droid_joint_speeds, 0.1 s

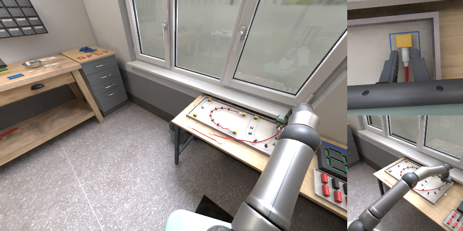R joints 28 64 -8 45 12 50 -12, 729 -398 39, 35 -15 -92, -41 -91 0, 20. Torso joints 349. Base. Camera 14 169 657, 72 17 -67, 23 -97 0

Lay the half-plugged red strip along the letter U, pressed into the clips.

[-0.12, -0.31, -0.15, 0.23, -0.02, 0.49, 0.44, 0.60, 0.000, -0.003, 0.001, 0.00]
